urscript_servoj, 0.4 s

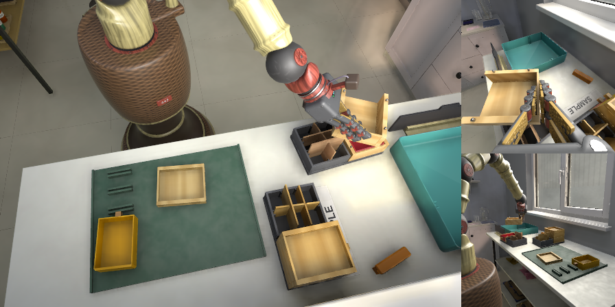R joints -15 19 30 82 84 20 79, 775 306 215, 56 51 -65, 67 -74 -1, 5. Torso joints 165. Camera 939 -174 853, -40 25 -88, 55 84 -1
servoj([-0.2699, 0.3280, 0.5299, 1.4361, 1.4620, 0.3524, 1.3798])
rq_move(246)
set_torso([0.165])

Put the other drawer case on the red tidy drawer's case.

servoj([-0.2679, 0.6219, 0.3555, 1.1904, 1.1449, 0.7337, 1.4318])
rq_move(255)
